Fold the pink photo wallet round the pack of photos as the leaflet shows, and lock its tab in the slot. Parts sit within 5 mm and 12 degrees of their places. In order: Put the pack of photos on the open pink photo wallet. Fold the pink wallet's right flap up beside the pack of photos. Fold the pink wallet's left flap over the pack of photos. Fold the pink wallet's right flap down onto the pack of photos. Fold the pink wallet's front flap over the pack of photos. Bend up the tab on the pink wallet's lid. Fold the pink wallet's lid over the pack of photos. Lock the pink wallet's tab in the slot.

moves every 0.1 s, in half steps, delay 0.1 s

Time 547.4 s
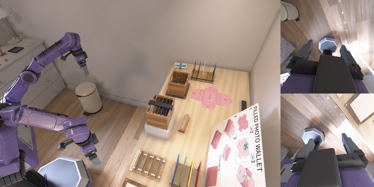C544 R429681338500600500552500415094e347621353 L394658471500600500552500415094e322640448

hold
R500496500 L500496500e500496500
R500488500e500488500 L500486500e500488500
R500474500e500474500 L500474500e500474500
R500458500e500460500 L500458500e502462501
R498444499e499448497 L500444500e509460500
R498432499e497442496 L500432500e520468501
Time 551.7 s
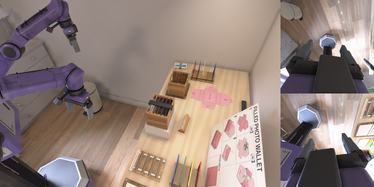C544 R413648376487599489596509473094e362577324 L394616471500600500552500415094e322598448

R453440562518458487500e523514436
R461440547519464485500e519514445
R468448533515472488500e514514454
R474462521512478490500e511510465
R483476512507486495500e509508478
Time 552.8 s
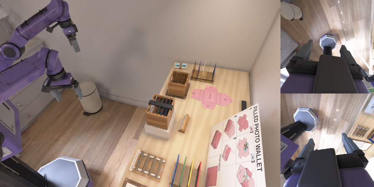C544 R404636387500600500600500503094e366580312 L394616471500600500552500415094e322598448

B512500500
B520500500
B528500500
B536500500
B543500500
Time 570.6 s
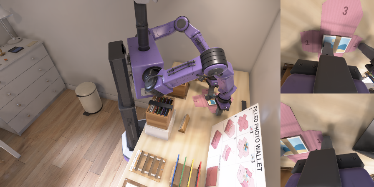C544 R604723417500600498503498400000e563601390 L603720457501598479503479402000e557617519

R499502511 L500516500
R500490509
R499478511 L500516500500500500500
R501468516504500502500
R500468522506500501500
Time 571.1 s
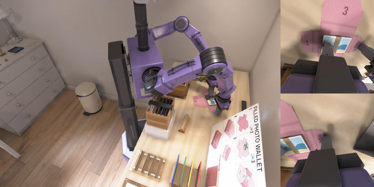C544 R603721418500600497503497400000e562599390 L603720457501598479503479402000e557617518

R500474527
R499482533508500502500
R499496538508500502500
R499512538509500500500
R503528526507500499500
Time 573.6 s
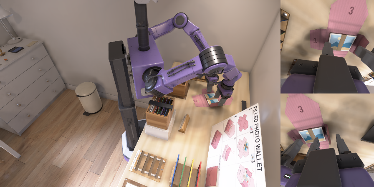C544 R606709432489599504502504400077e562599391 L600716468501599488503488401000e553608521

L484536577526500502500e496494491
L489530548520500501500e499504488
hold
L497506510
hold
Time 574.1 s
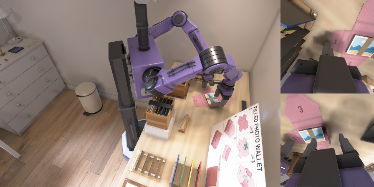C544 R606709432489599503503504400077e562599391 L597721480500600502503502400000e553608520

hold
hold
hold
R501532503499498497500e516516504 L497500501500498500500
R502562505 L496504503500496500500
R500574504 L496512503
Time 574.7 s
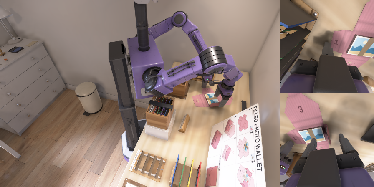C544 R606711432489599503503503400077e564601391 L597721480500600502503502400000e553608520

R501562503 L498520499
R500540500 L500518491
R500524500 L499510484
R500516500 L499506484
R500518500
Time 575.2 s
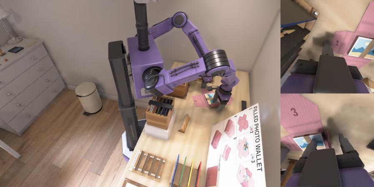C544 R606720433491600503503504400076e567605393 L597723480500600502504502400000e553609518

hold
L502506492497498501500
hold
hold
hold
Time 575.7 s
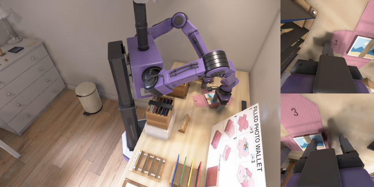C544 R606720433491599505503505400076e567606392 L597723480500600503505503400000e553609518

Le512514526
Le521528551
Le527542572
Le528554577
Le528564579
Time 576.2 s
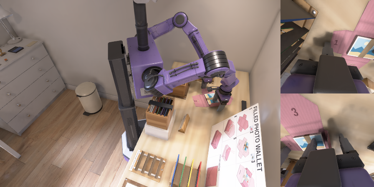C544 R606720433491599505503505400076e567606392 L597723480500600503505503400000e556614527

Le525572575
L502498492e518562563
L503486490e506532541
L503474486e500506518
L503468481493500501500e497492510
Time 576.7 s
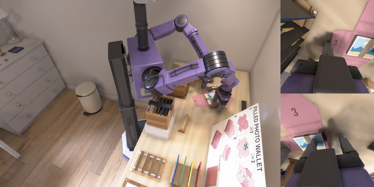C544 R606720433491599505504505400076e567606392 L597721479500600503505503400000e559623538

L502472474e497492505
L503478468491500500500
L505490464491500500500
L504504462490500502500
L504522470493500501500
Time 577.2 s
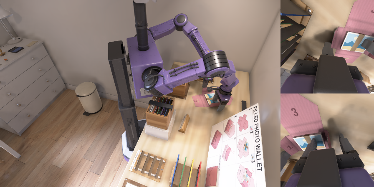C544 R606720433491599505504505400077e567606392 L597717473501600498505498400000e559622538

L504534484493500501500
L504530493
L504512496
L504494488
L505484482
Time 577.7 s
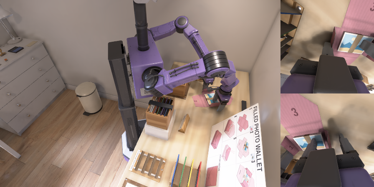C544 R606720433491599505504505400076e567606392 L597720471500600495505495400000e560625537

L504484475
L504486470
L504492470
L505500473e504512484
L504504475e504514484
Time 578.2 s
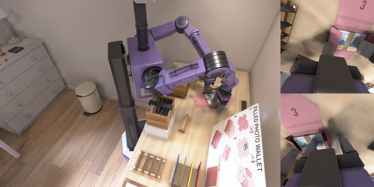C544 R606720433491599505504506400077e567606392 L597717465500600495505495400000e560624533

L504508475e504514484
R498508499 L504508484e502508487
R498496499 L504506500e500502500
R501480516499500511500 L504504511493500496500
R503462542507498521500 L504504513484500492500
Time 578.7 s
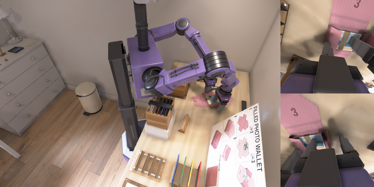C544 R606720433489599504503505400077e567605393 L597718463501600494505494400000e560625531

R507460562511498532500 L500504509476500486500
R505472565508500538500 L502502505472500484500
R502492555499498538500 L501502503471500483500
R499504542492498538500 L501502503471500483500
R499512529483496529500 L499502502478500487500
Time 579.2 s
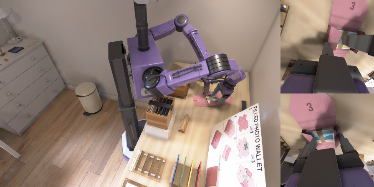C544 R607715444465594506503508400077e573613399 L598717463512596475503475403000e559623542

R500516518476496517500 L499502502486500493500
R500516509475496505500
R501516503479498501500 L499502502498500499500
R501514498487500500500 L498496504
R501514498 L496486507e496496512
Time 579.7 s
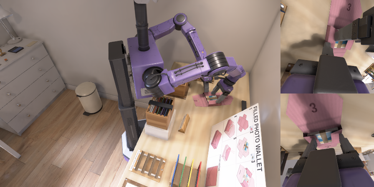C544 R607717447458591492504493400077e575618410 L597717464515594469502469405000e558623546

R501516498 L475478501505500503500
R501520498 L441480493513500509500
L412490478521500513500
R500520496 L397500468526500515500e495458430
L397512459528500516500e498474419
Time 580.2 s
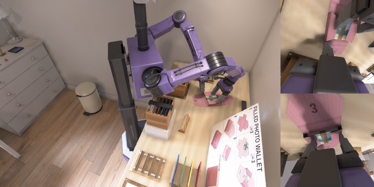C544 R607717447458591492504493400077e575619411 L585714461510597478504478403000e557616540

L401522457528502516500e500488411
L416532458528502516500e503504410
L435540465526500515500
L461538476521500513500
L482524487
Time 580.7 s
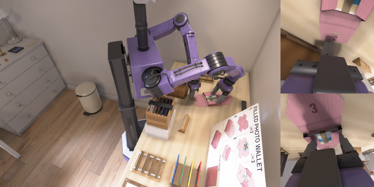C544 R607717447458591492504494400077e575619410 L568720454500600497505497400000e557616522

L496512496
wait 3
L504500500
hold
L504500500502500501500
hold
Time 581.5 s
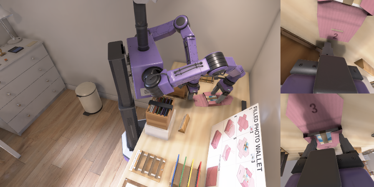C544 R607717447458591493504494400077e575619410 L567721453498600499505499400000e557617520

hold
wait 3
L504504500
L507504499
hold
hold
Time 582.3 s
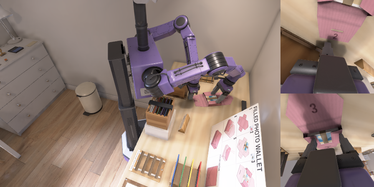C544 R607717447458591493504494400077e575619410 L567721453498600500505500400000e557617520

hold
L507502504
R502520496496502500500 L508504506499502502500
L508512506
L509520504
L515518501
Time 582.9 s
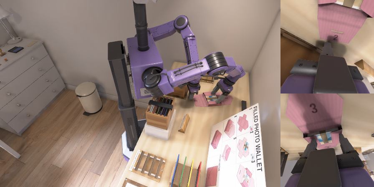C544 R607717447458591493504494400077e575619410 L568722454498600500504500400000e558618521

L520510501
L522508500
L520506501
L518494500
L518480500e499494511
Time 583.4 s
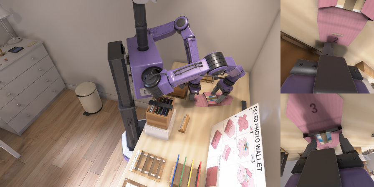C544 R607717447459591492504494400077e575619411 L569723454497600500504500400000e558619521

L522466500
R497520496 L527458500500500496500
L533460501
L539466502
L542484501500500496500
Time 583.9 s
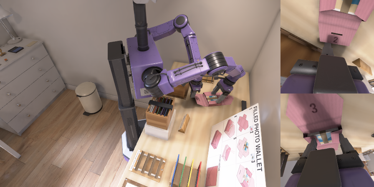C544 R607717447459591493504494400077e575619411 L572716454498600500504500400000e557616523

L540504500500500496500
L536524500500500496500
L531540500499500493500e510526494
Re504512500 L530544502499500488500
L530542502499500484500
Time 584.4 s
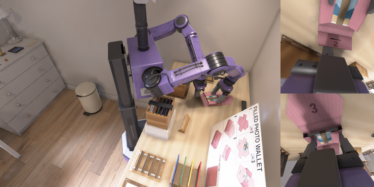C544 R607717447459591493504494400077e575619410 L578718454502600500504500400000e558618522

L532544503502500487500
L530526497
L522500500
L517488502499500497500
L515482501499500488500
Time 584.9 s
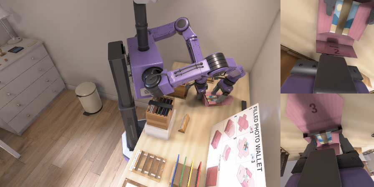C544 R607717447459591493504494400077e576619410 L583722454508600500504500400000e558620520

L518478500500500478500
L525480499501500471500
L533482501501500467500e479460476
R497516496 L541488503501500467500e485476481
R497512496 L541494503501500467500e493490487
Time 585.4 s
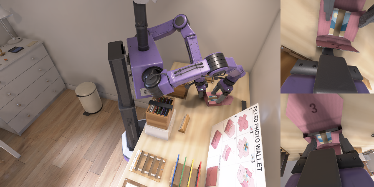C544 R607717447459591493504494400077e576619410 L587718455525597501504500400000e554613517

R497508496 L533502501500500478500e499502493
R497504496 L522506500e503506495
L515508501500500496500e502506496
Le502506496
hold
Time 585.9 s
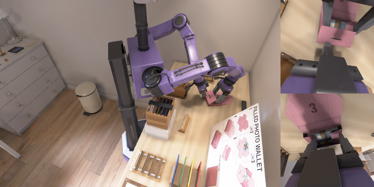C544 R607717447459591492503493400077e575619410 L591718455537593501503499400000e554612516

hold
hold
R499492497
R503476499
R514462498 L511508501500500504500
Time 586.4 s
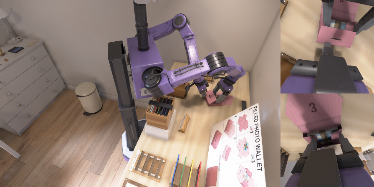C544 R607716447459591492503492400077e575618410 L592718455537593501503499400000e554612516

R529458501500494500487 L502508501500500509500
R552468504508462493500 L502510501501498516500
R575488506517424484475 L502510501501500521500
R592506508524394479500 L502510501498500526500
R597516511526382475474e513534497 L499508502499500529500
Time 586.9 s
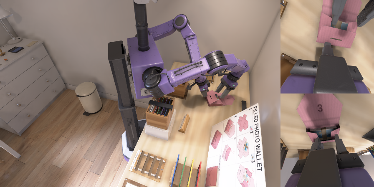C544 R616710447466593487528497404039e575619412 L593718455530595501504500400000e556616518

R599524512527378473500e514538489 L499510502499500529500
R597530513527378473488e512538477 L499510502499500529500
R591536510527378473500e510540467 L499510502499500529500
R580538511527380473500 L499512502499500529500
R565540508523396476500 L499512502500500527500
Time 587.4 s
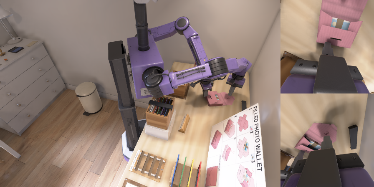C544 R635715450495599489591500459000e578627408 L593717455512599500504500400000e559622522

R548540506519418480500 L497512501500500522500
R530530504513450488500 L497512501499500515500
hold
R507506499502492496500
hold
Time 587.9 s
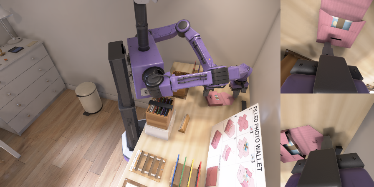C544 R643721451507600500600493503000e579632403 L593717455501600500504499400000e560625523

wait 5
R502502501
hold
hold
R513504500 L497516501
R521504497 L499520502
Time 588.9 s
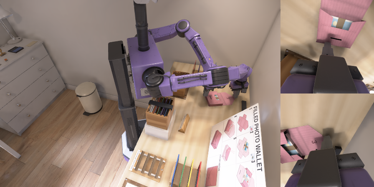C544 R643721451508600500600492504000e579632403 L593717455501600499504499400000e560625523

R520512496501502503500
R510520498
R496520498
R489514499500500500500
R489508499
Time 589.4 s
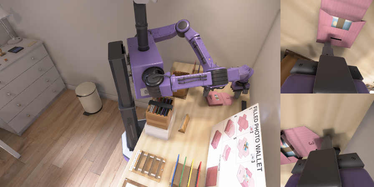C544 R645723450508600501600492503000e579634405 L593717455501600499504499400000e560625523

R491508500
R494504499500500500500
R494500499501500498500
R494498499499500497500
R493496501499500497500
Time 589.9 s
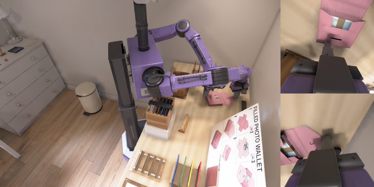C544 R644723450511599501599489503000e579632403 L593717455501600499504499400000e560625523

R491494500
R488496501
R487498500
R487504500
R487510500
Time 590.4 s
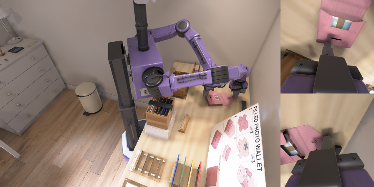C544 R642721450512599500599488503000e578630402 L593717455501600499504499400000e560625523

R487512500 L499518502
R489512499
R491514500
hold
hold
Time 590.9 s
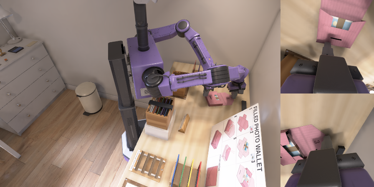C544 R640722450512599500599488503000e578629402 L593717455501600499504499400000e560625523

R500502500
R505496498
R513492493500500509500
R522490482498500513500
R523496462497500514500e506528496
R517504448498500513500
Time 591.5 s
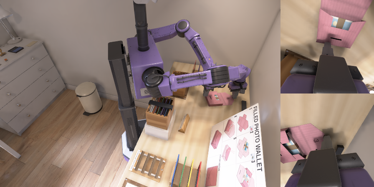C544 R642721449507600500600493503000e578631402 L593717455501600499504499400000e560625523

R509508455498500508500
hold
R504504491
hold
hold
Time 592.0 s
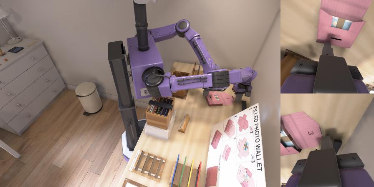C544 R643721442503600499600497503000e579633400 L593717455501600499504499400000e560625523

hold
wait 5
R504502497499502502500 L499518502501504503500
R501504494499504502500 L499518502501506503500
R500512496
R497522496
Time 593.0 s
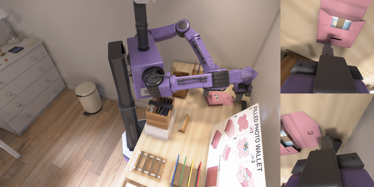C544 R643721442502600498600498501000e579633400 L593717455501600499502499400000e560625523

R492520498
R487512498
hold
R491506500
R496494500
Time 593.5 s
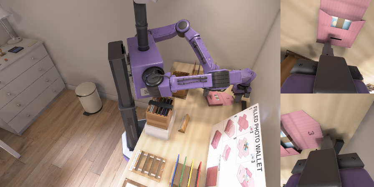C544 R642723441503600498600497501000e578632399 L593717455501600499502499400000e560625523

R496480500
R490464502500500509500
R484454501501500516500
R475454501501500521500
R468458502500498522500
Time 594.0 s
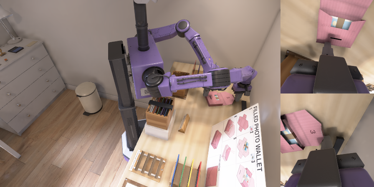C544 R640717441498600498600502500000e578629398 L593717455501600500501500400000e560625523

R456464503499498524500 L498516499494502504500
R448472501499498524500e496490489 L498516499489502504500e507518526
R439484501500500527500 L498516499485502504500
R439498501501500525500 L498516499483500503500
R450528502 L498514499481500502500
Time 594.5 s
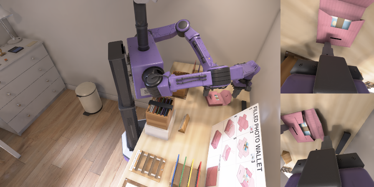C544 R631709441483599498599517500000e577626396 L593717455501600494501494400000e561627527

R471548499 L500514500481500502500
R489564499500500500500 L499514502480500504500
R500568500500500496500 L499514502482500504500
R498560499498500490500 L499514502482500504500
R497540501500500487500 L499514502483500503500
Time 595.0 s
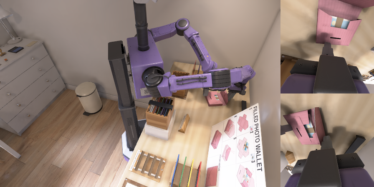C544 R626719441480598498598520500000e577630396 L593717455501598480501480402000e561628535

R496512500502500487500 L497514501481500502500
R494492499505500494500 L499514502484500501500
R492480498508500502500 L499514502487500503500
R488476501508500506500
R479474501508500506500e490492470 L499512502
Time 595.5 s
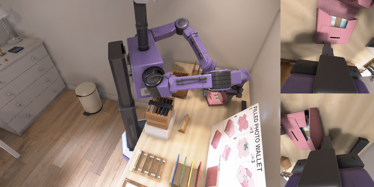C544 R624721441485599501599515501000e576628392 L593717455501595469500469405000e561630541

R473476500508500502500 L500510500501500503500
R464484500507500499500 L500510500
R462490501506500496500
R460494500504500496500
R464492500503500495500
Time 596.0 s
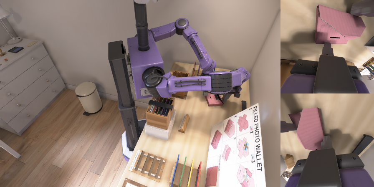C544 R618717441485599506599515501000e573624384 L593717455500595469501469405000e561630541

R469494500501500494500 L497510501
R479496501 L496510500
R491502500 L495510502
R500506500501500498500 L493510501
hold
